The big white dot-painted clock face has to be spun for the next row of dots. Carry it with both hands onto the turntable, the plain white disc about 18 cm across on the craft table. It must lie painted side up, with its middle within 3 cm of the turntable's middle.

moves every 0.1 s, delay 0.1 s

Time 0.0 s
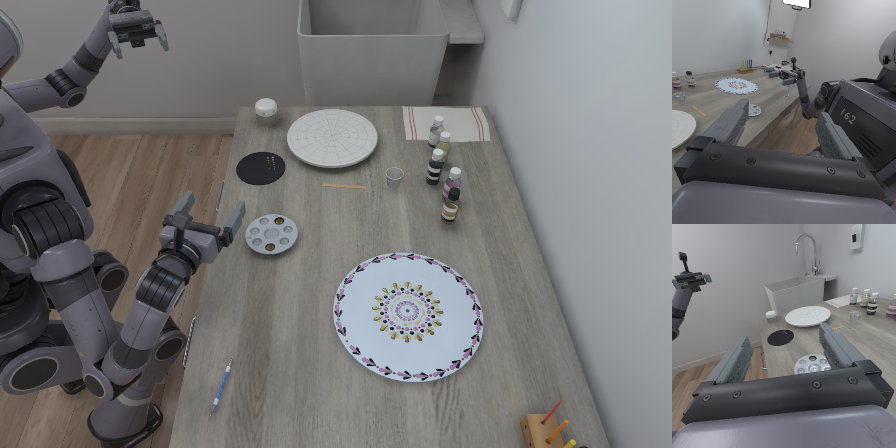C548 R444668420526507596597502474094e391725361 L389645519542507410410495457094e316688549

hold
R500497500 L500498500
R500491500e500491500 L500491500e500491500
R500483500e499483501 L500482500e500482500
R500476500e501477500 L500476500e500477500
R500473500e504475498 L500474500e501475501
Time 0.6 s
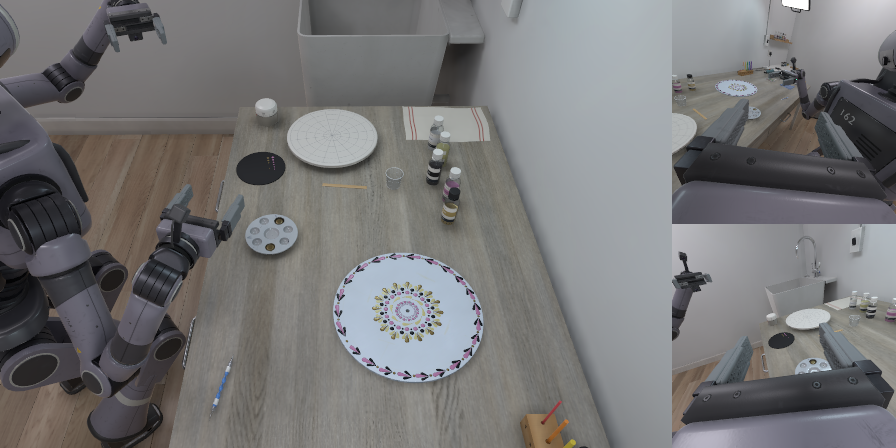C548 R444661420526507596597502474094e392719361 L389638519542507410410495457094e316682549

R500475500e502477498 L500476500e501476500
R500478500e500479500 L500478500e500479500
R500480500e499480501 L500480500e500480500
R500483500e496481502 L500483500e499482500
R500490500e494487503 L500490500e498488499
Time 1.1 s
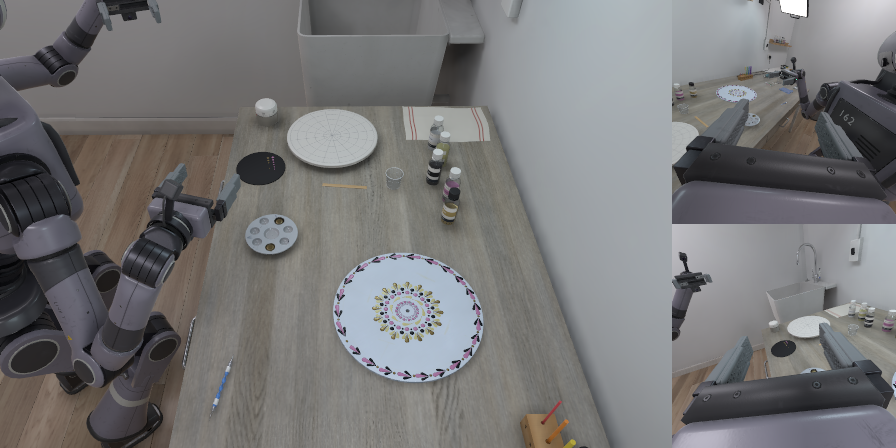C548 R443649420526506596597501474094e392707361 L389626519542507410410495457094e316670549

hold
hold
hold
hold
R500500500
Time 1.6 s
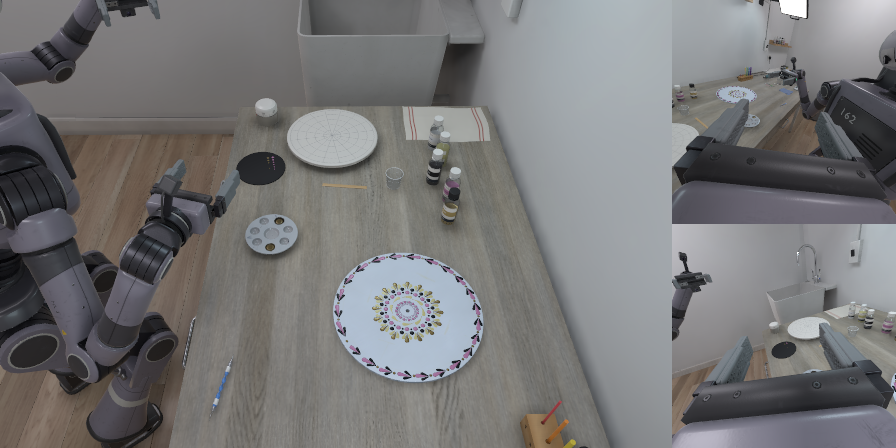C548 R444648420526507596597502474094e391706361 L389626519542507410410495457094e316669549

R502501501500501503500
R505503502500502507500
R509506504499504513500
R512510507499506519500
R516513509499508524500
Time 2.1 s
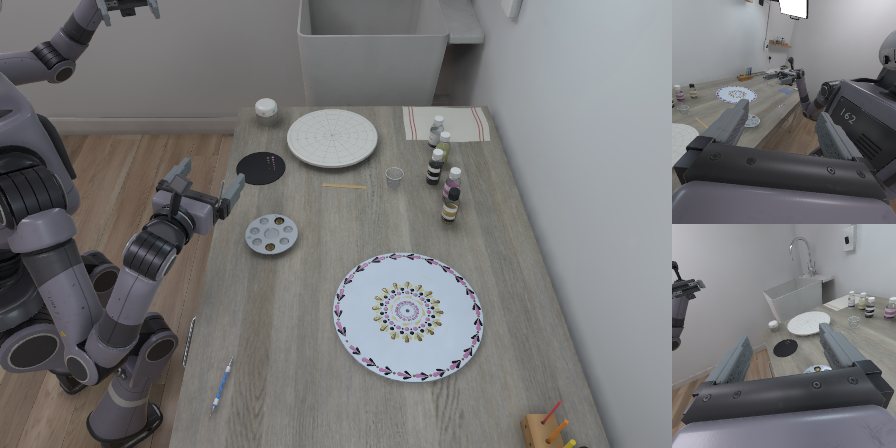C548 R447651422530512595593519469094e392704358 L389626519542507410410495457094e316669549

R518517511499510527500
R519520513500511529500
R518521514501512529500
R517523516501513529500
R517525517501514528500
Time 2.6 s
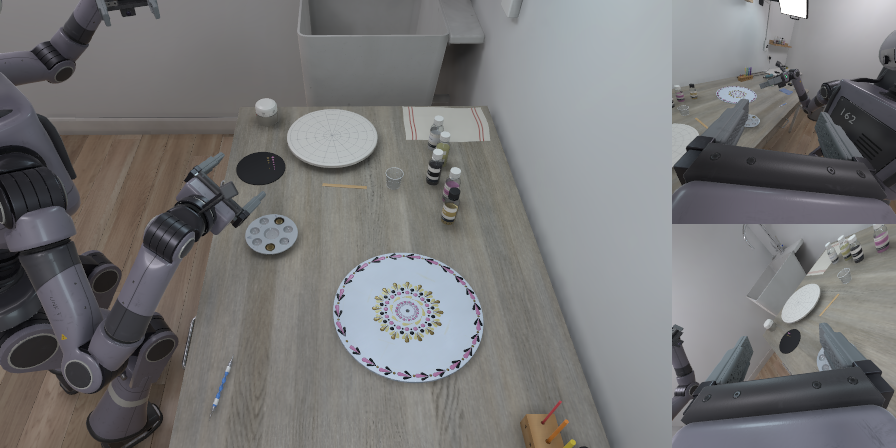C548 R457662430537529588563561453094e396699353 L389626519542507410410495457094e316669549

R516526518501515527500
R514528519502516527500
R513530520503517527500
R512532520503518527500e513504513
R510533520503518525500e512507518
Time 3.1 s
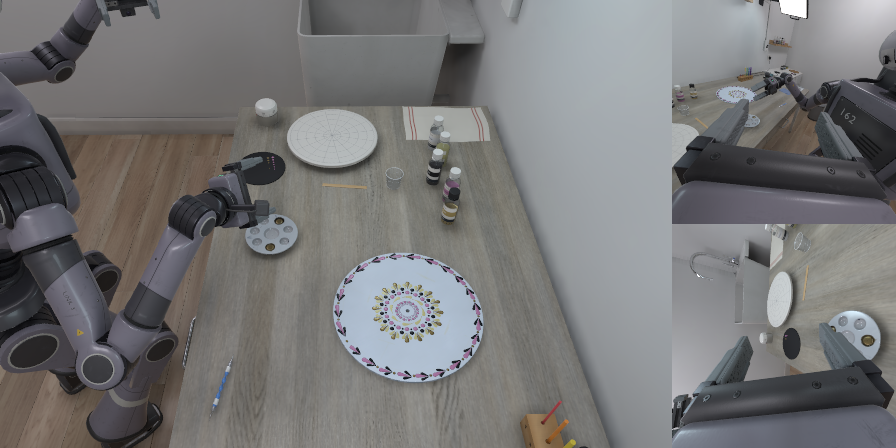C548 R465678440543546578511583445094e403697355 L389626519542507410410495457094e316669549

R508535520503517523500e508510520
R506535517502515520500e502511518
R504534513502512515500
R502529508502508509500
R501524504501504505500
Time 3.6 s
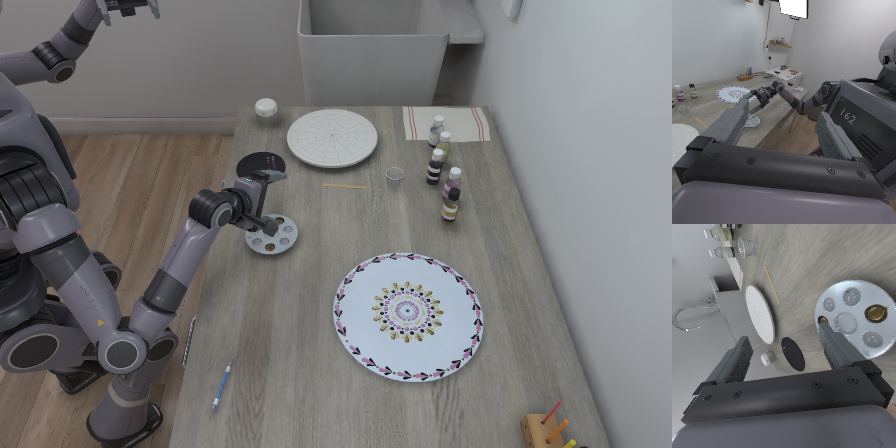C548 R468696448545556569471583452094e402703364 L389626519542507410410495457094e316669549

R500517502
R500510500
R500504499
hold
R500500500
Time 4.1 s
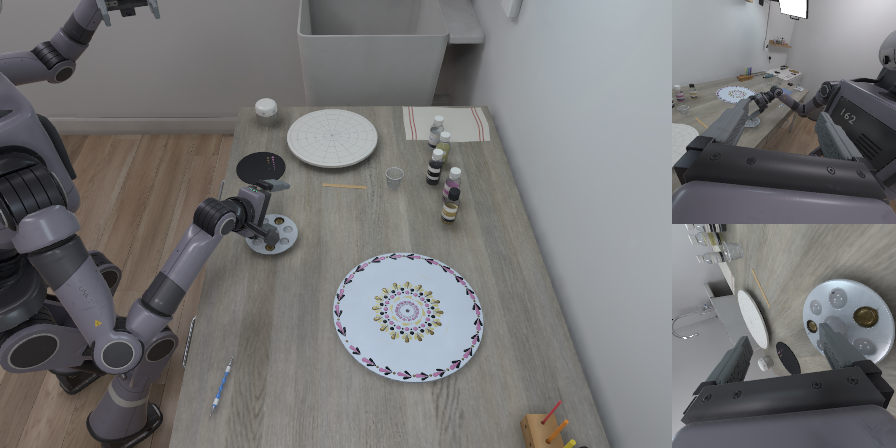C548 R468701449545557569469582452094e400705364 L389626519542507410410495457094e316669549

hold
R500501500
R500505500
R499509500
R499511500
R500511501
R501507507
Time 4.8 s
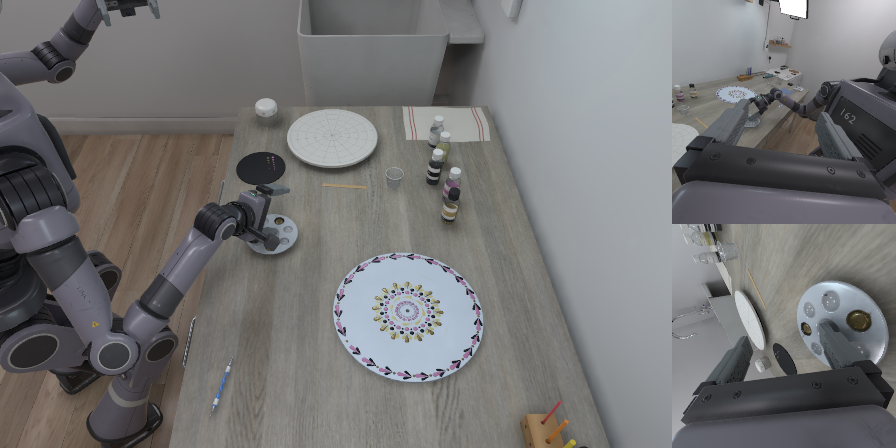C548 R468705449545557569469582452094e397706364 L389626519542507410410495457094e316669549

R503503514
R506503524500500501500
R508502533
R509502537
R509502537
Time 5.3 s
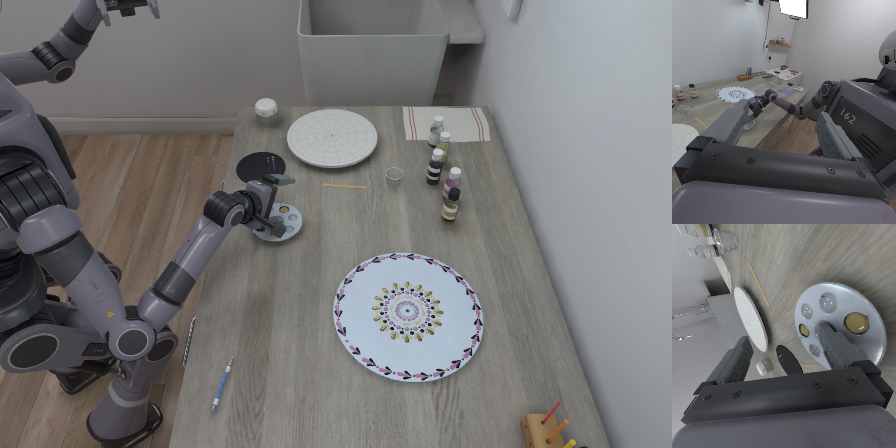C548 R471705462545557569469582452093e404707375 L389626519542507410410495457094e316669549

R507502529
R504501520
R502496510
R501490503
R503480498500501500500
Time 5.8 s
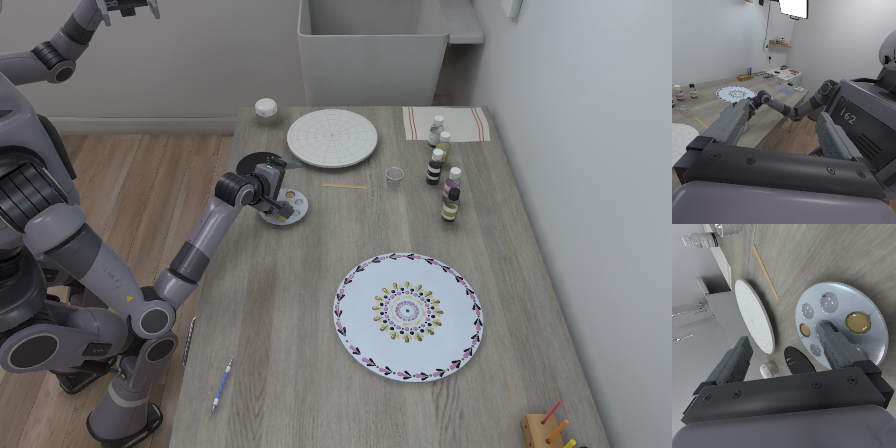C548 R473703471544557569469582452094e409707384 L389626519542507410410495457094e316669549

R506475494500502500500
R516481484500505500500
R526489473500508500500
R533495466500510500500
R537498462500511500500
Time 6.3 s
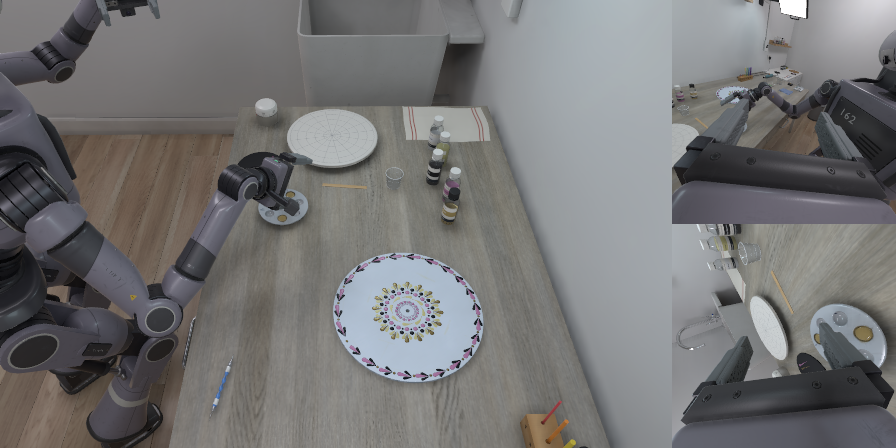C548 R483695460552557564464582455094e414704381 L389626519542507410410495457094e316669549

R538500460500512500500
R538500460500512500500
R537499461500512500500
R537499461500512500500
R538499461500512500500
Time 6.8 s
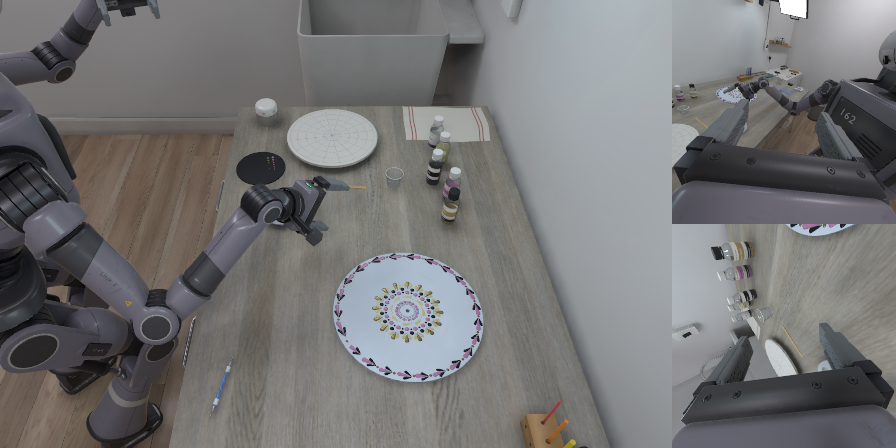C548 R503695439564558551455582465094e416701377 L389626519542507410410495457094e316669549

R538499460500512500500
R537499460499512500500
R537499460499512500500
R537499460500512500500
R537499460500512500500
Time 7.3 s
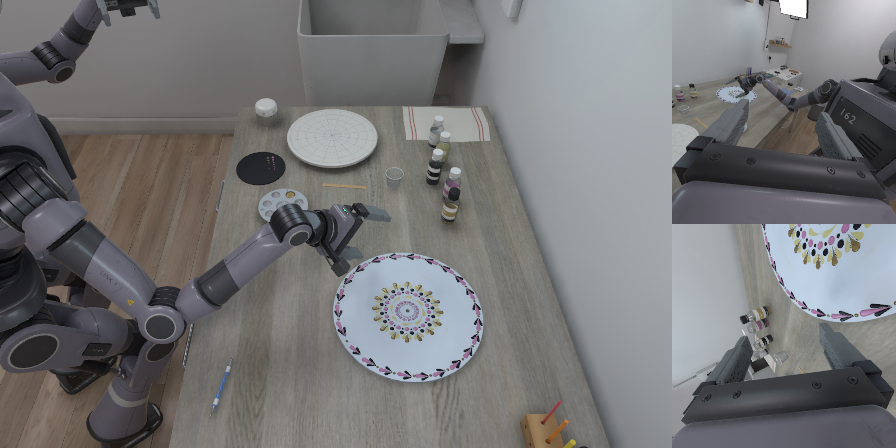C548 R523694417573558536448581475094e422695375 L389626519542507410410495457094e316669549

R536499460500512499500
R536499460500511499500
R535500462500511500500
R532503465500511500500
R522512475499508500500
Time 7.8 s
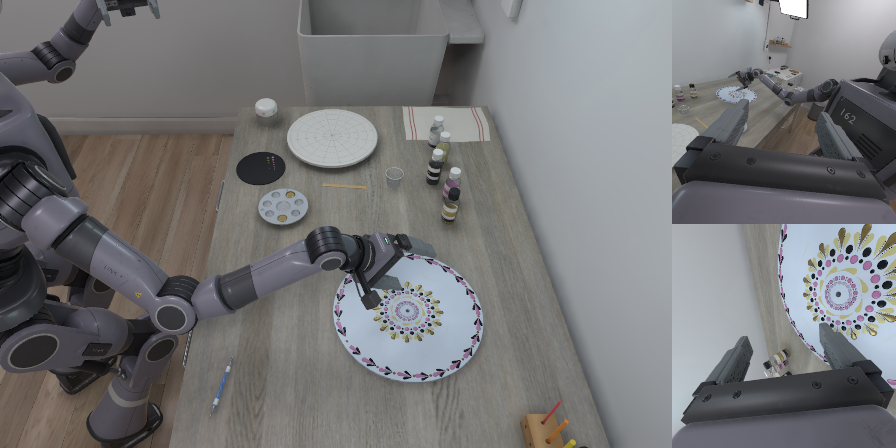C548 R542695396579558520444582487094e430686375 L389626519542507410410495457094e316669549

R513519486499504500500
R505520495
R501516499500501500500
R500509500
hold
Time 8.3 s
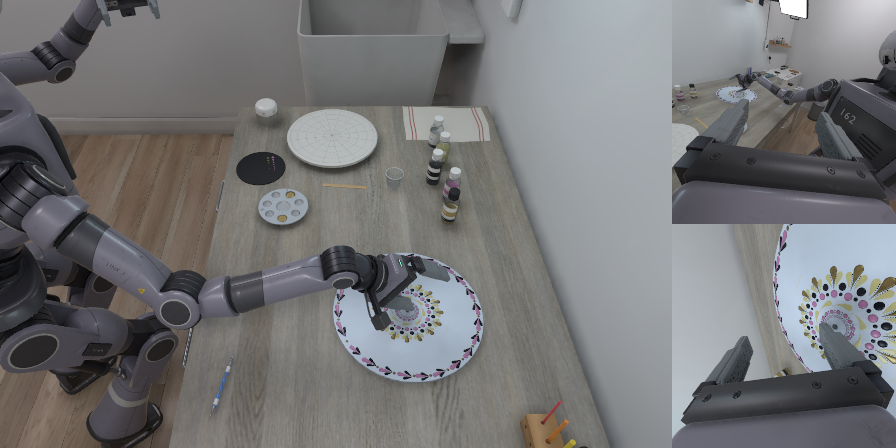C548 R545703392580558517443581488094e431686377 L389626519542507410410495457094e316669549

hold
hold
R500506500
R500511500
R500513500500500499500
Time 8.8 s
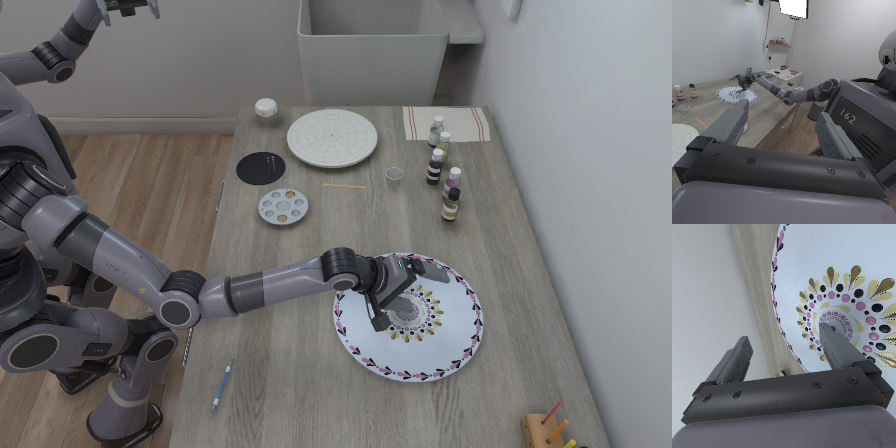C548 R545705392580558517443581488094e431687377 L389626519542507410410495457094e316669549

R499511501
R493510503500497500500
R485510506500495501500
R470510510501491502500
R459509513501487501500
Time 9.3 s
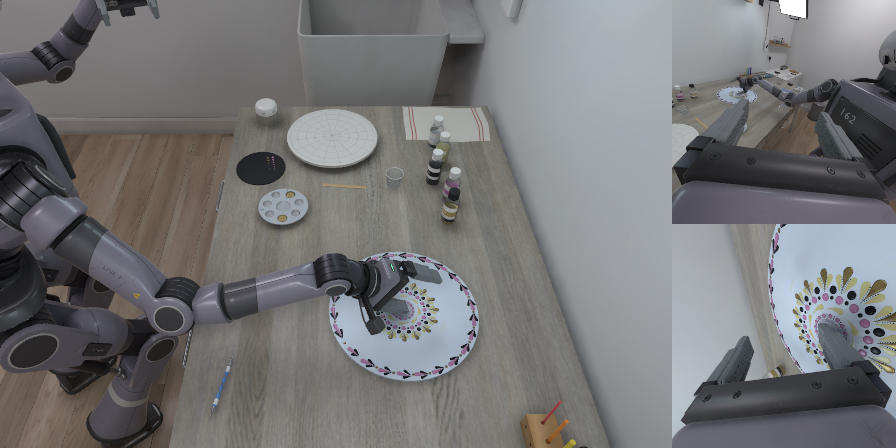C548 R539706394580556523446583484092e425691373 L389626520542507410410495457094e316669549

R453509515500485501500
R451509516500484501500
R449509516500483501500
R450509515501483501500
R449509515501483501500
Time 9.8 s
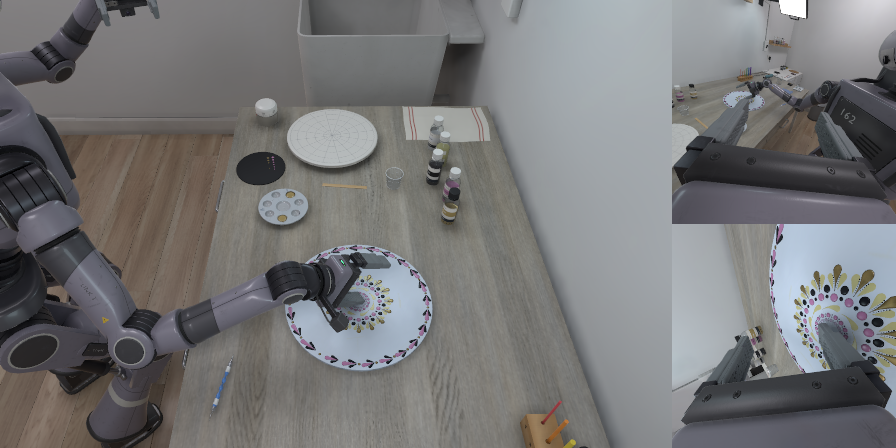C548 R514706402571554545454584470092e408699362 L389626519542507410410495457094e316669549

R449509515500483501500
R448508515500483501500
R448508514500483501500
R447508514501483501500
R446508514501482501500
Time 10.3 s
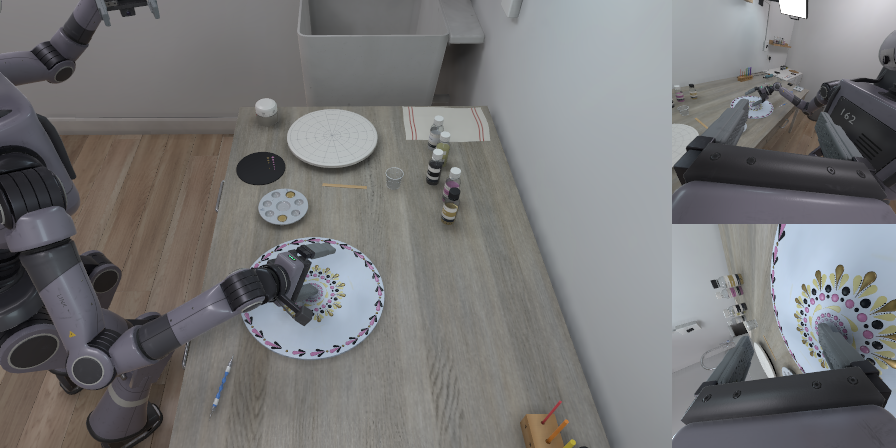C548 R487706410556553564466585459092e391702355 L389626519542507410410495457094e316669549

R447508512500482501500
R448508511500482501500
R447508511500482501500
R446508511500482501500
R446508511500482501500
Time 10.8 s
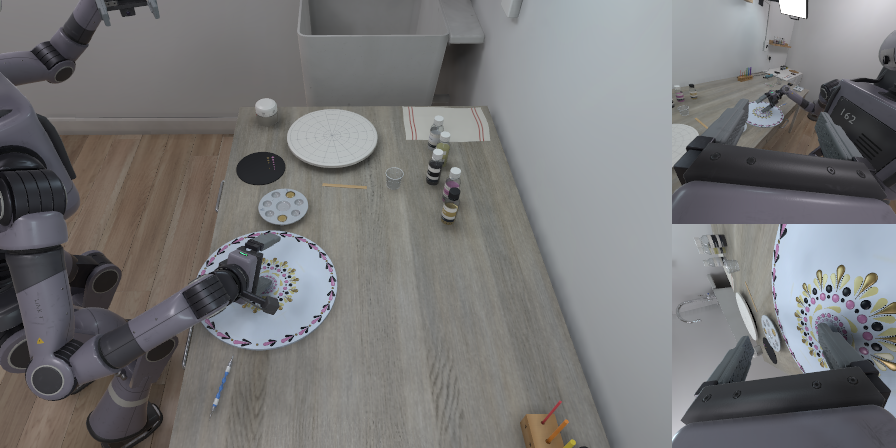C548 R460706416534551579481586452091e377701350 L389626519542507410410495457094e316669549

R450508509500483502500
R461508507500486502500
R472508505500491502500
R484508503500495502500
R492508501
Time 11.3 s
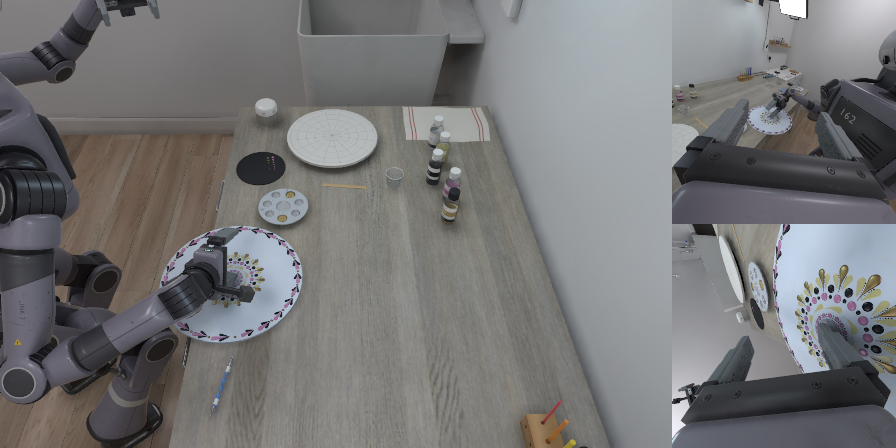C548 R444706419518550584492586450091e369699349 L389626519542507410410495457094e316669549

hold
hold
R497501500 L501501492499499502500
R496494499 L502502482498498504500
R494486496500500501500 L504504469496497507500
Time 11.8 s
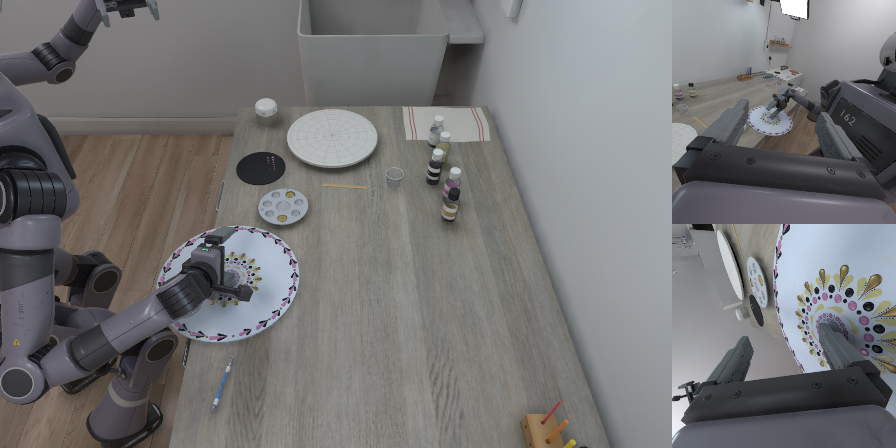C548 R443705419517551584490586450094e369699348 L389626516544507410411492456094e315671548

R490479491502501500500 L504505459495496509500
R481485479506503499500 L504507452493495511500
R472493467509504498500e445499514 L504509449492495512500
R466497461511506498500e437496521 L504512449491495513500
R465498459511506497500e440492524 L505514451491494514500
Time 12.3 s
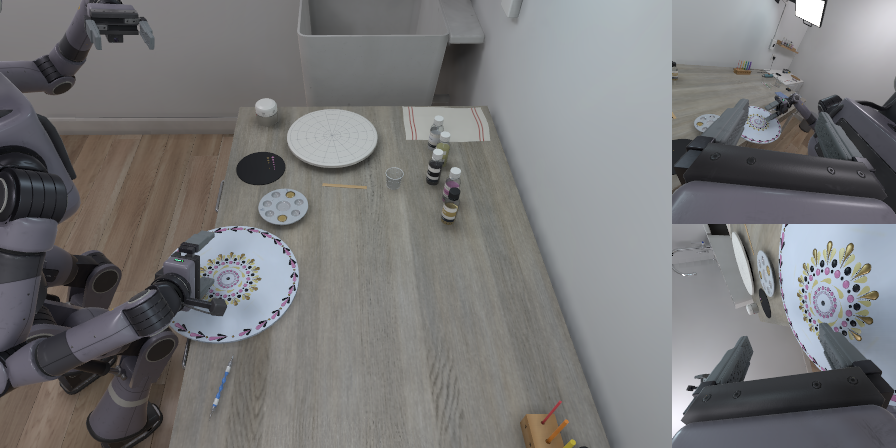C548 R431698406524540588489592461094e349697352 L391630491550506414419468451094e313678545

R465497458512506496500 L505517452490494514500
R467495460512506496500 L505518456491494513500
R479497475507504498500e474487508 L503512473494496508500
R492499491e488485493 L501504491
R499500500501500500496e495484487 L501501500
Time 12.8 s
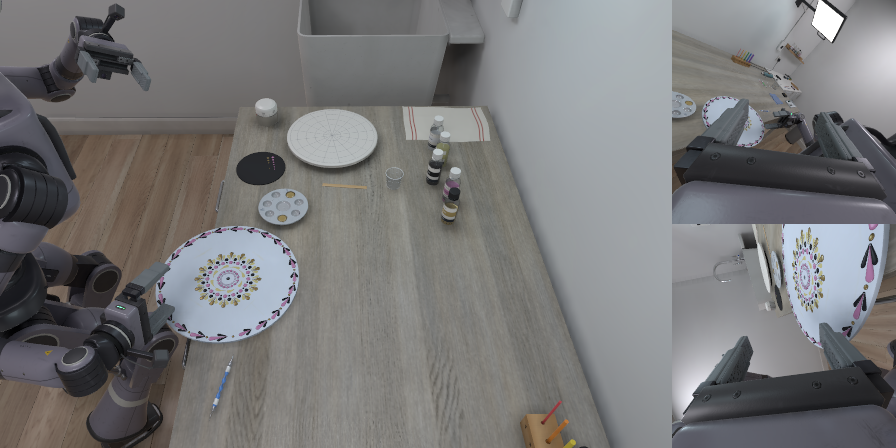C548 R418697391533526591491597476094e330690359 L393637473556505417431448450094e313681543

R493500491504501499500e490491500 L503507490497499503500
R481500477508504497500e483494514 L506518473493496509500
R480499476508505497500e481487509 L505518472493496509500
Re488479493 L501508486
Re495477483 L500502498
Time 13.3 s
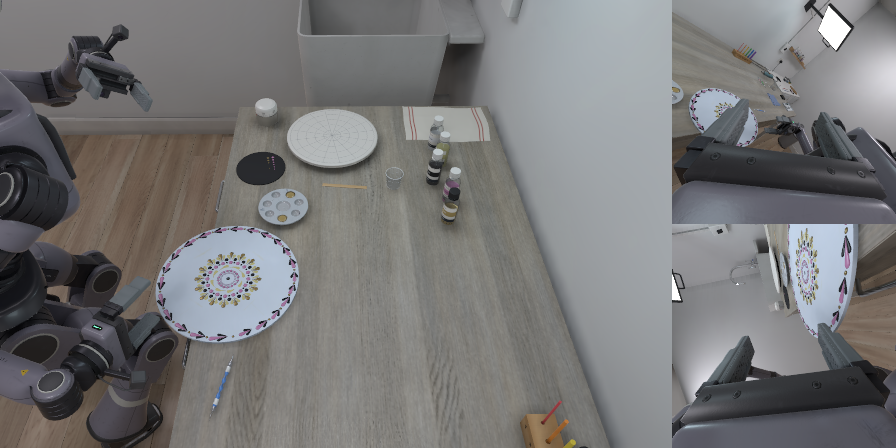C548 R412697383539516591493599485090e323683360 L394642464559504419438438452094e315684541

Re497477482 L500500501500500501500
R500502499501500499480e498480485 L501502499
R498514497504502498500e500503503 L503512487496498505500
R497529495507504497479e501519515 L506525472491495510500e504519482
R498539496508505496500e504519513 L508533465489494512500e504528473
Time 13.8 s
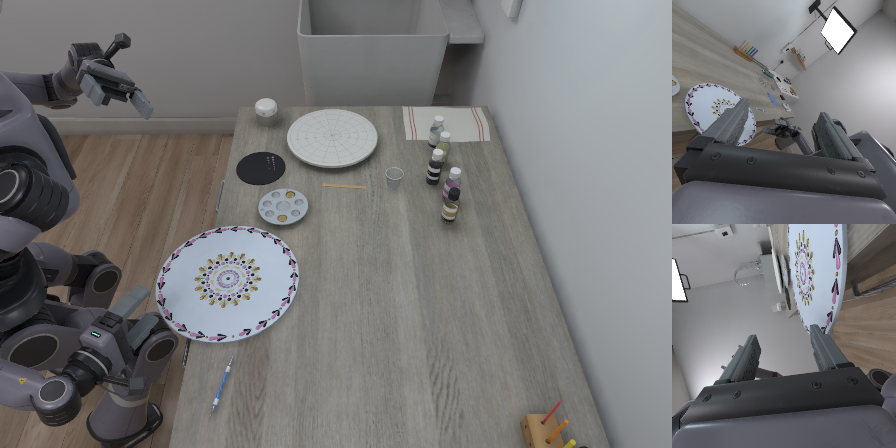C548 R411703382541510590496599491049e322680358 L396648458561504421445430454094e315687537

R500541498508505496491e507515506 L509536467488494513500
R500533500506504497500 L508539471488494513500
R500523500504503499500 L509542473488494512500
R500512500 L509545476488494512500
R500505500500500500500 L509547478488494512500
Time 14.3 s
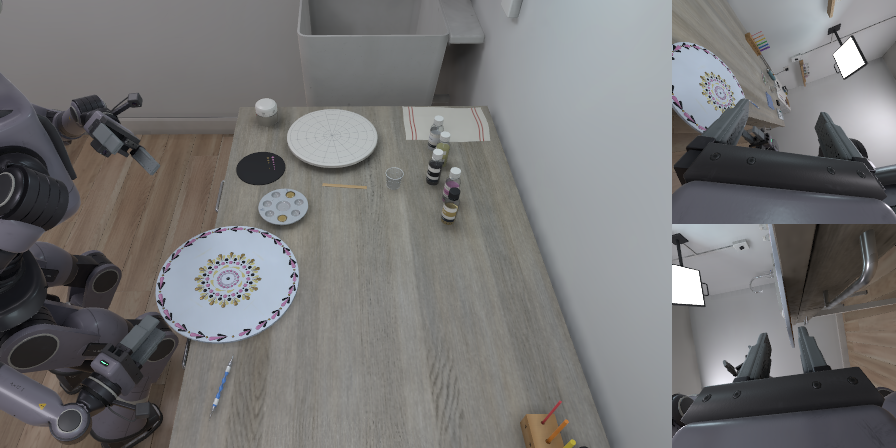C548 R411718382547499588500600501040e325687361 L400669442569502428468411467094e312705518

L508548481488495511500
L508549484488495510492
L508550488489495509500e483511480
L508549490489496509471e488506489
L508548495490496508500e494502498
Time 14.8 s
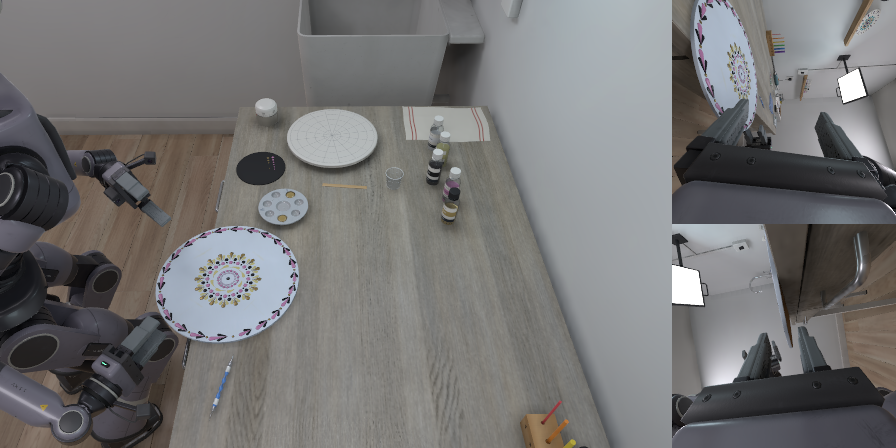C548 R411718382547500588500600500040e325687361 L404695434575501434488402485074e302713504

L507546498492496507472e501497508
L507542500493497506500e511491519
L506539501493498505493
L505530502495498504500
L504520503497498503500
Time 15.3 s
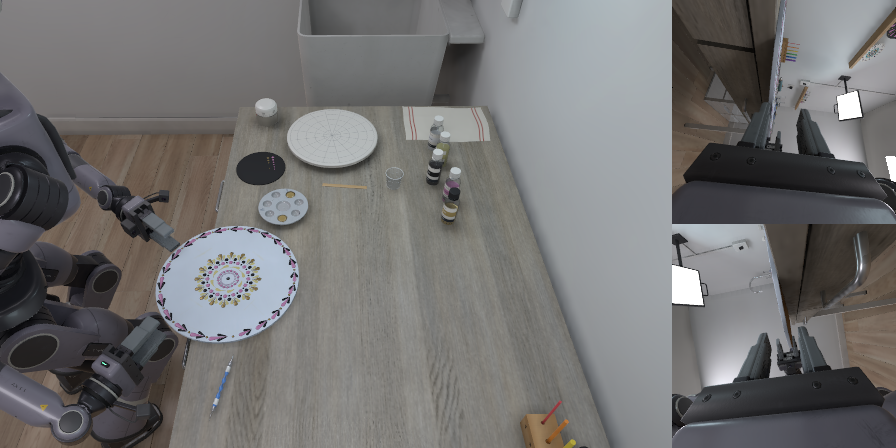C548 R411718382547500588500600500040e326687361 L407717434578500438499400498039e309708514

L502509500
hold
L500500500
hold
R501500501500500500497 L500500500500500500497
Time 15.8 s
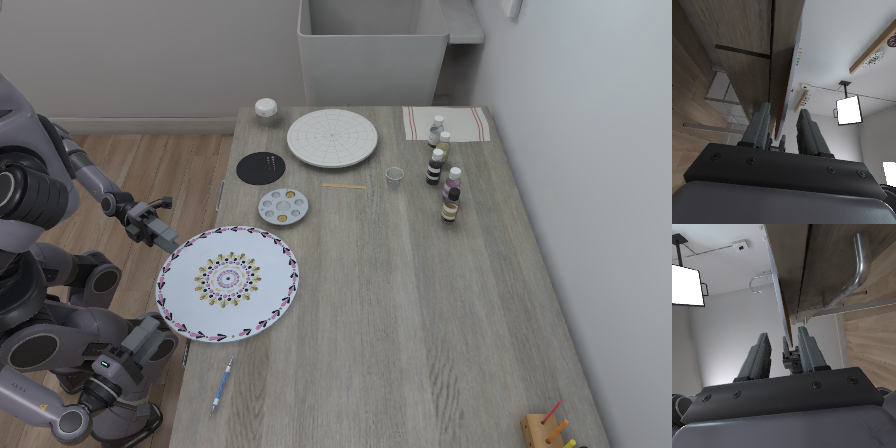C548 R411718382547500588500600500040e326687361 L408719434579500438500400499039e311707514

R502500503 L503500498
R504501507 L507500495499500500492
R507501511 L512500491
R510502515500501500492 L516500488500500500489
R509502514 L514500490
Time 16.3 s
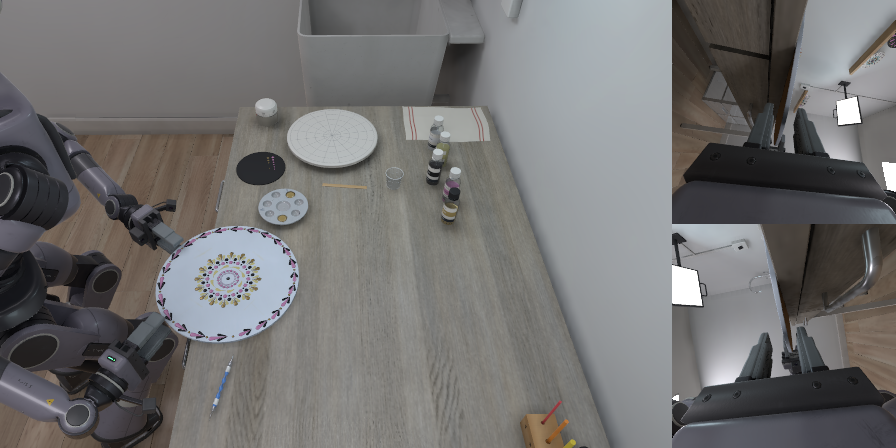C548 R414719386547500588500600500029e326688362 L413719430579500438500400500028e317705511

R506501510e502500498 L510500493
R503500505 L506500496
L502500498
hold
R500500500500500500472 L500500501500500500472
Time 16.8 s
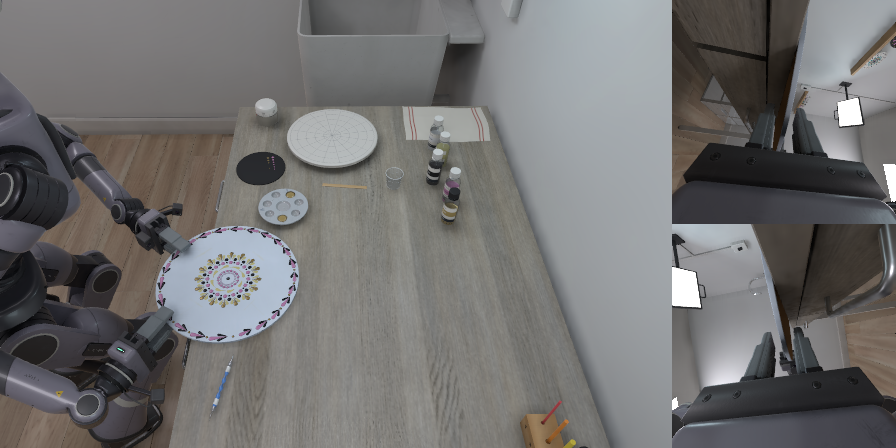C548 R415719389548500588500600500029e327688361 L415719428579500438500400500028e320704509

L500500500
hold
hold
hold
L500501500500500501500
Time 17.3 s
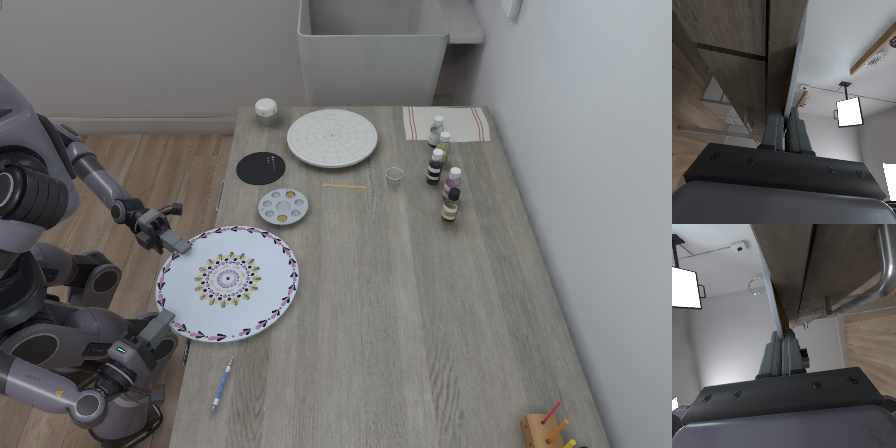C548 R415719389548500588500600500006e327688361 L415719428579499438500400500010e320704510

hold
Le503498502
Le508494506
Le511490508
Le513488508
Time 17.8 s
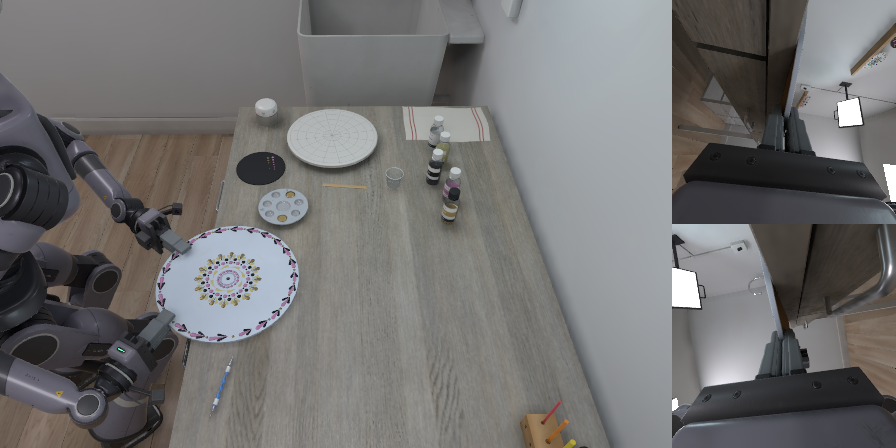C548 R415719389548500588500600500006e327688361 L415719428579500438500400500010e322702511

R500497500 L500499500e510490507
R500493500 L500495500
R500485501 L500486500
R501476502501499499500 L500476502500499499500
R503469505 L501468504e504491511
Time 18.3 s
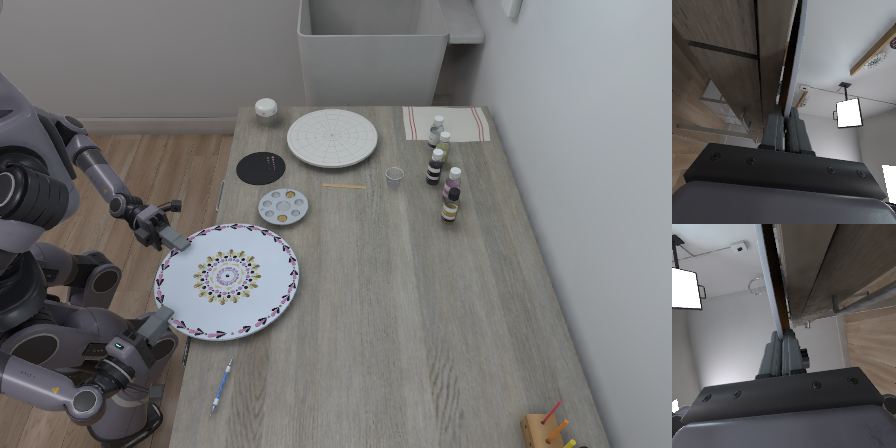C548 R416713389547501588499600500006e325686360 L415714429579500439501400501010e322701513

R506464508500497499500e498497499 L503464507499498500500
R509464514500496499500e502503500 L504465512500497501500
R511468520499495499500e507510501 L506469518500496501500
R514475527499494500500e514514499 L508476524499495501500
R517483534499493500500e521515494 L509484531498494501500
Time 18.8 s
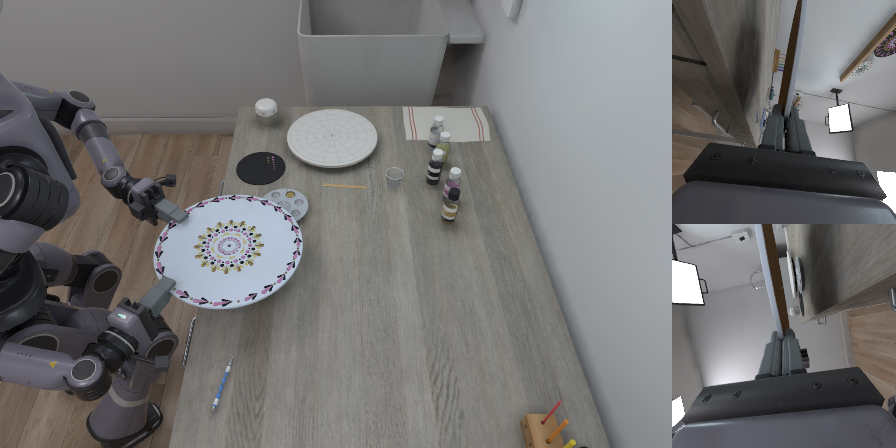C548 R421696398541503591497600498006e327687359 L418697437583501444502400502010e331686526

R519490539499492500500e528515488 L510491536499493501500
R521494542500492501500 L511495539499493502500
R522496543500492501500 L513497539499493502500
R523496544499492501500 L514497540498492502500
R523497544499492501500 L515497539498492502500
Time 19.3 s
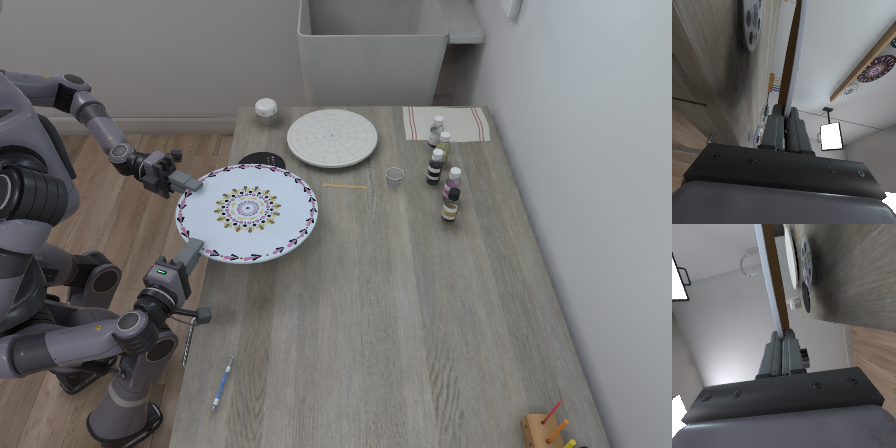C548 R433693419529506596494600496006e346695351 L424694458590503456505400505010e326682534

R524497543500492501500 L516497539499492502500
R525497543500492500500e561510494 L517497538499492502500
R526497544499492501500e565507499 L518497538499492502500
R527498544499491501500 L519498538499493502500
R528498544500491501500 L519497538499493502500
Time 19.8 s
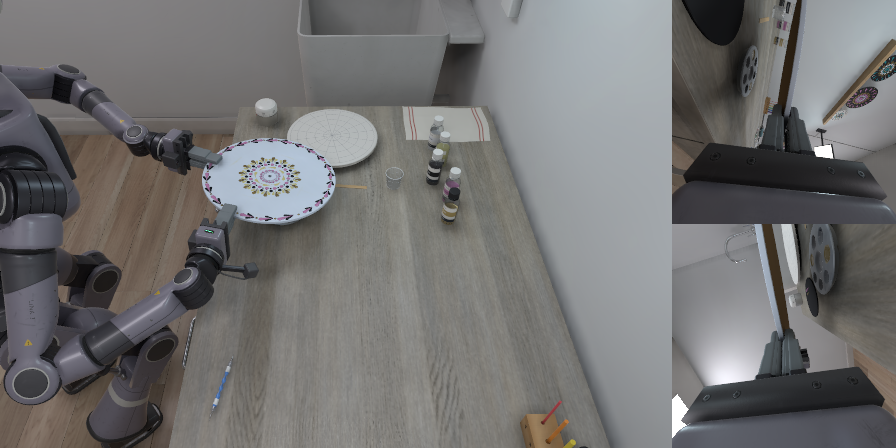C548 R447691442515508598491599493006e379700349 L433693479595506468508401507009e324678539

R528498544500492501500 L520497537499492502500e504489504
R529497543500492501500 L522497537498492502500e508487502
R530498543500492501500 L523498536498492503500e509489500
R530498543500492501500 L524498536499492503500e510490498
R531498543500492502500 L524497535499493502500e512490496
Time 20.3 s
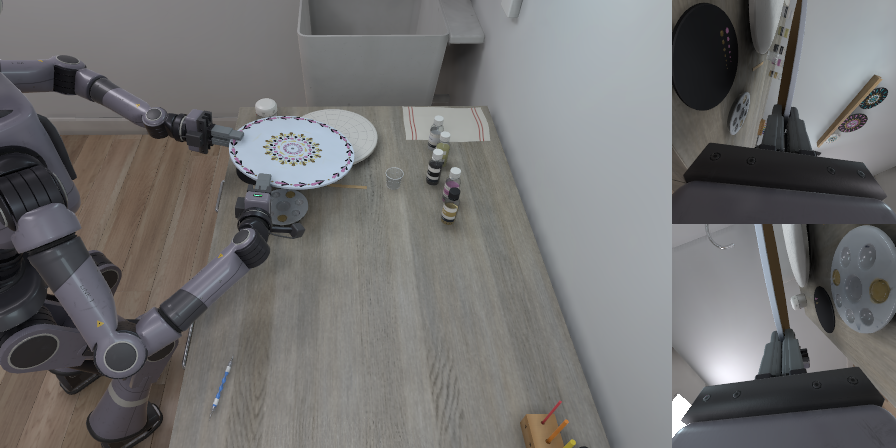C548 R464690464501510599488599490006e409699364 L445692500598510482512401510009e327672540

R531498543500492502500 L525497535499493502500e514490494
R532499543501492501500 L525498534499493503500
R531500542501493501500 L525498533499493503500
R529499539501494501500 L524498530499493502500
R526499535501495501500 L522498526499494502500
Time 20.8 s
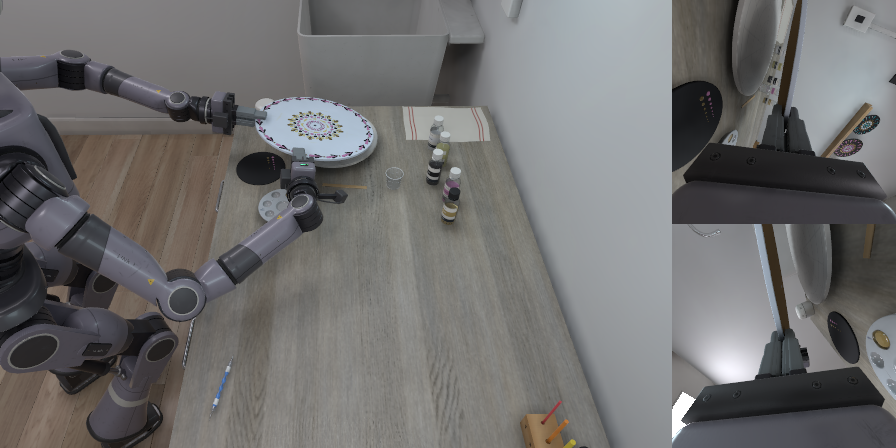C548 R481689485487511599485598487006e429693390 L458690518599514495514402513009e334667536

R521500528501496501500 L518499520499495502500
R513500520501497501500 L513499512
R506500512501498500500 L507499506499498500500
L503499501499499500500
hold
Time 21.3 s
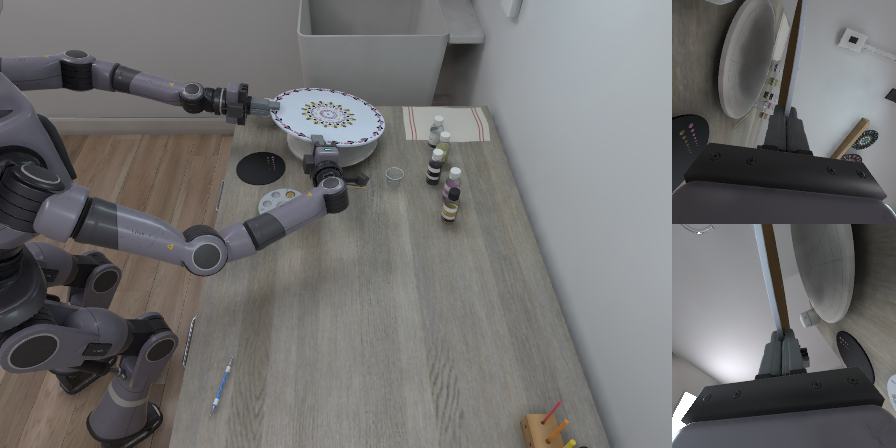C548 R489689493482511598484598486006e435684404 L463690525599516500516402514006e339665532

R498501503
hold
hold
R498504503 L502504498
R499509504 L502508499
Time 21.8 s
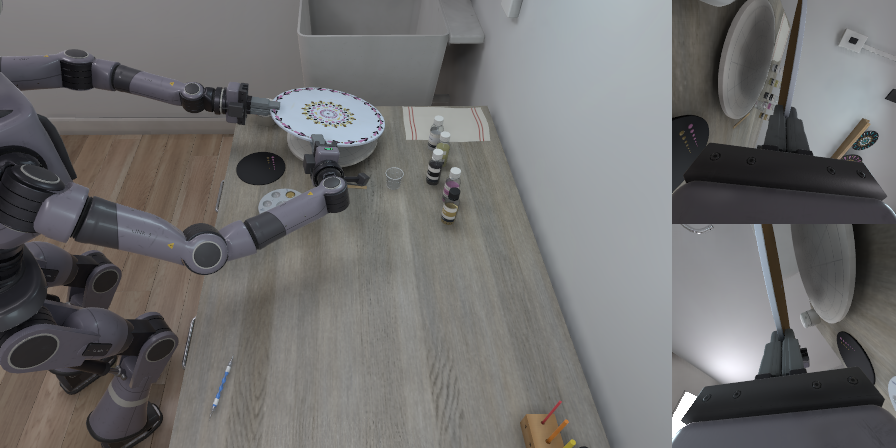C548 R489689493482511598484598486006e435684405 L463690525599516500516402513006e339666532

R499515505 L503514500
R500519506 L503518501
R499520505 L503519500
R499518505 L502518500
R498513503 L501513499
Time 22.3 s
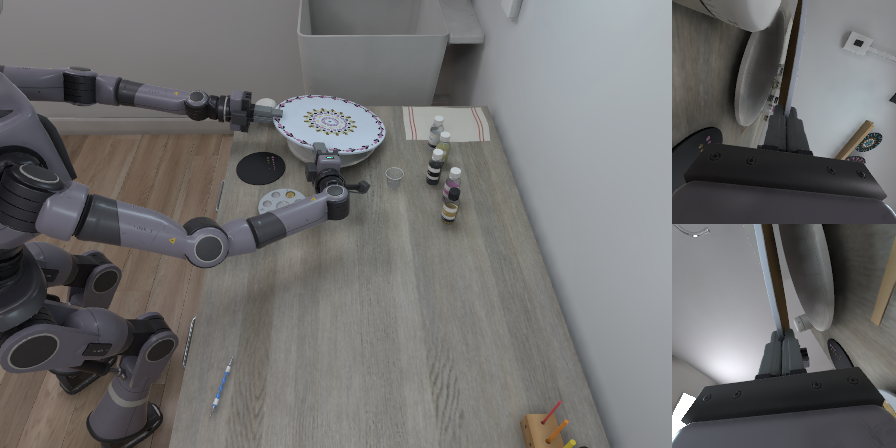C548 R489698495482511598484598486006e435684409 L464699527599516499516402513006e339675525

R498508503501500500518 L501508498499499499518
hold
hold
L500501498
hold
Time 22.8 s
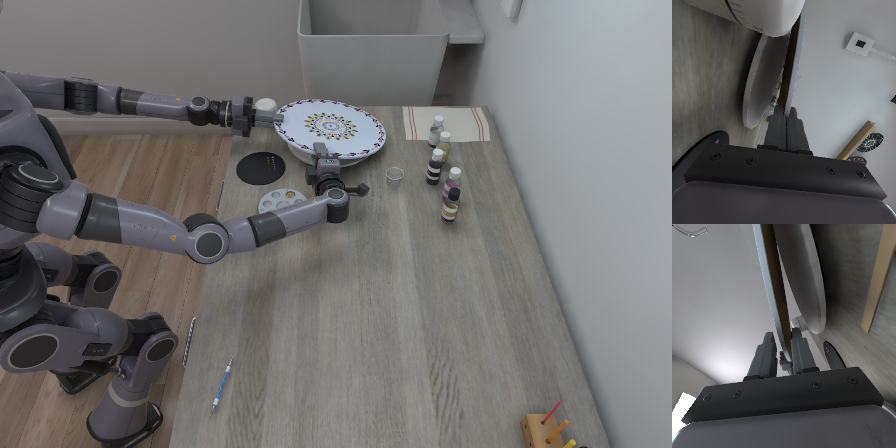C548 R489700495481511598484598486024e435684410 L465701526599516500516402514024e340678522

R500501500
R500501500500500500523 L500501500500500500523
hold
R500500500500500499523 L500500499500500501523
L500500500
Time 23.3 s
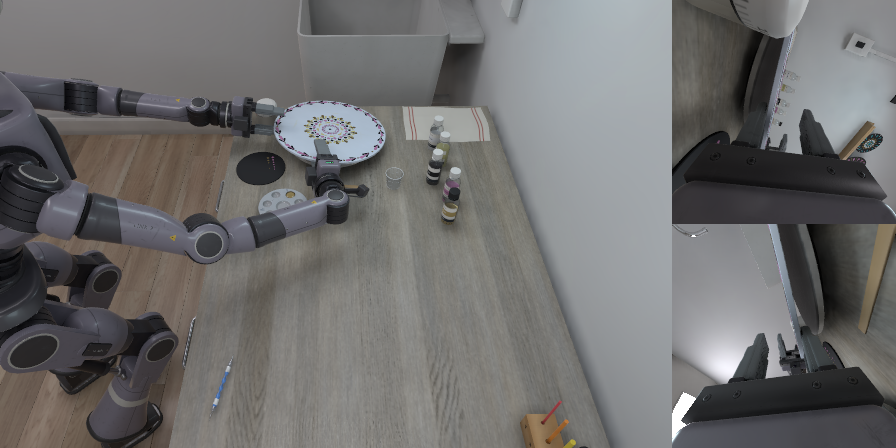C548 R489700495482511598485598487072e435684410 L464701526599516500516402514071e340677523

R499501500499500499523 L500500500501500500523
R499502501498500497500 L500503500502500501500
R499504501498500495500 L501504499503501502500
R499505502497499493500 L502504499504501503500
R498507502495499492500 L502506498505501504500
